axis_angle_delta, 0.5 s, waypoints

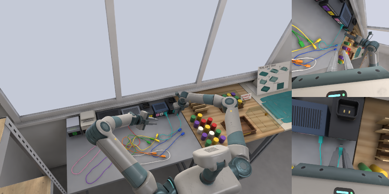R 747 -226 57, 17 1 -99, -1 -100 -1, 15. L 602 44 223, 16 -79 -59, 47 -47 75, 20. Base. Camera -186 419 1348, 67 -24 -71, -31 -95 3

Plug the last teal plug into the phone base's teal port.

right position: 0.8 0.0 -1.4; rotation: -0.64 -0.66 0.38 0.5; gripper: 0.0
left position: 0.0 0.0 0.0; rotation: -0.10 -0.97 -0.20 0.1
base: 0.0 0.0 0.0
